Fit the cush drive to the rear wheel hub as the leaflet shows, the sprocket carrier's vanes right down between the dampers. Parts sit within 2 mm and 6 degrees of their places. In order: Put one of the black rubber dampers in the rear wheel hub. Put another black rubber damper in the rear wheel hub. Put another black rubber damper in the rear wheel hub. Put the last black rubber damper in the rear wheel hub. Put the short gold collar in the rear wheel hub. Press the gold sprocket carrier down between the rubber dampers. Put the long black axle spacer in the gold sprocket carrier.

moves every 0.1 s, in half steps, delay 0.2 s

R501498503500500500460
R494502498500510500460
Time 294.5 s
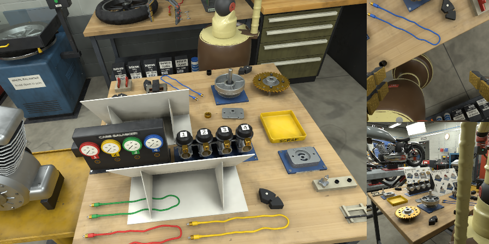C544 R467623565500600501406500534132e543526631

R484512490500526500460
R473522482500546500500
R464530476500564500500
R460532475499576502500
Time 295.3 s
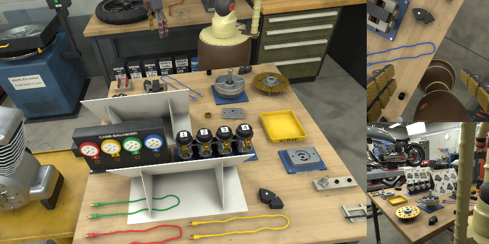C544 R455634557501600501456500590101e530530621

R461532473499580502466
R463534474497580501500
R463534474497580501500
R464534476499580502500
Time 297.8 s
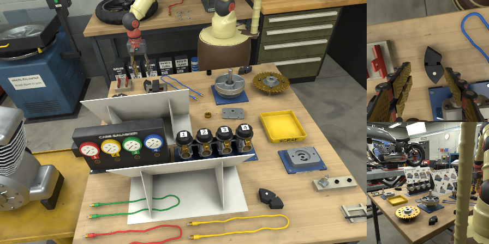C544 R429679540500600500600500498058e499554596

hold
hold
R508510503
R511528504
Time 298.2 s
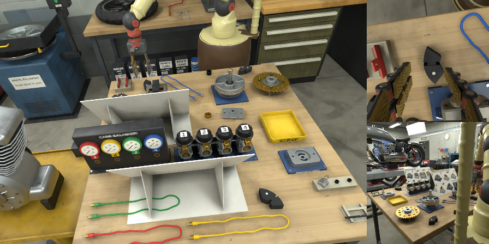C544 R430678540500600500600500499058e499554596

R514546503500498500500
R514552503
R511548504
R506534502
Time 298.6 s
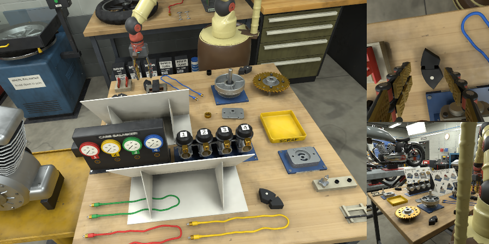C544 R432687540500600500600500499058e498557595

R504520501
R504512501
R503506503
hold
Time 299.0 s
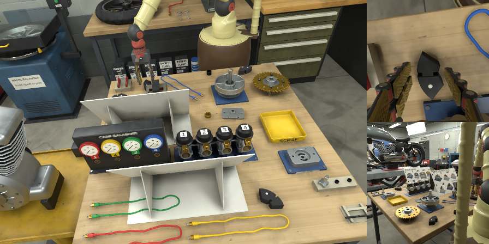C544 R432693540500600500600500499058e496559593

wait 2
R504496501500500500460
R504496501500500500460
R502496501500500500460
R502496501
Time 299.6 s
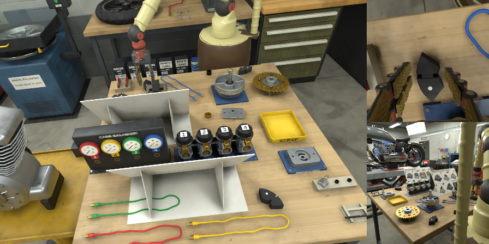C544 R432694540500600500600500499058e496560593

R502496501500500500460
R504496501500500500460
R504496501500500500460
R504496501500500500490
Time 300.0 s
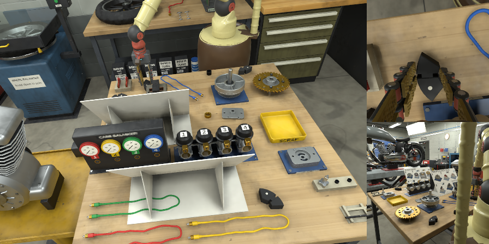C544 R432694540500600500600500499040e496560593

R502496501499500502490
R502496501499500502490
hold
hold
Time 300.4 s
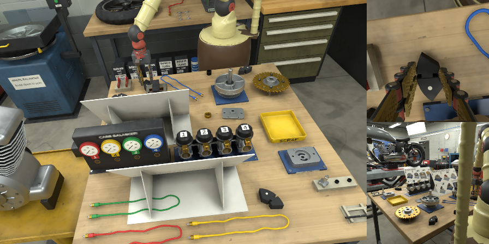C544 R432694540500600500600500499040e496560593

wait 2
R503476503
R503450503
R502418501
R504398501
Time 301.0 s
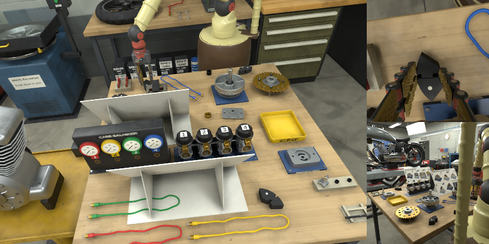C544 R432692540500600500600500499040e498557594

R502388501
R504386499501500498500
R514390497
R528396493501498498500
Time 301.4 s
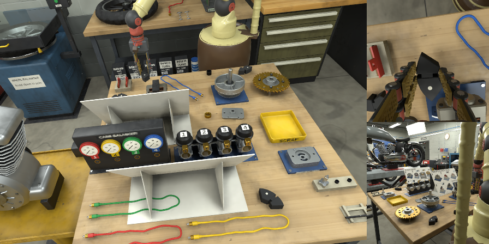C544 R432671540499600500600501499040e504549600

R557418484
R585444475
R603472469500498500500
R605486468
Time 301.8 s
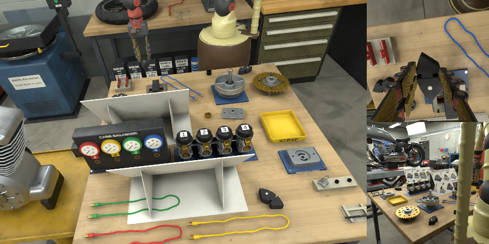C544 R440653538500600500600500500040e514541603

R607496468499498497500
R604496470499498497500
R604496470501498498500
R607496468501498498500
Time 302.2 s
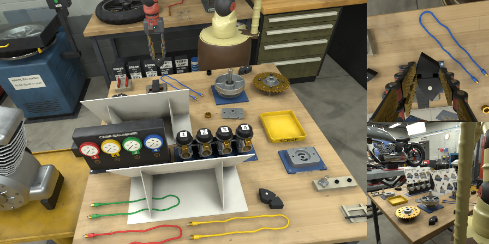C544 R462651530499600500600501501040e525537604

R607498468499498497500
R605496468499498497500
R604496470499498497500
R604496470499498497500
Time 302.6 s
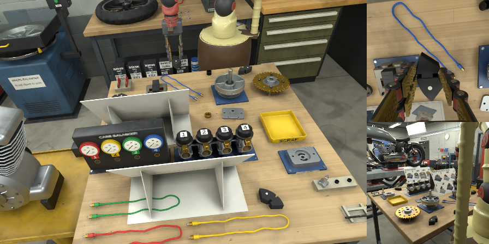C544 R484651524499600500600501503040e534535605

R604496470499498497500
R604496470499498497500
R602496471499498497500
R599496472499498497500
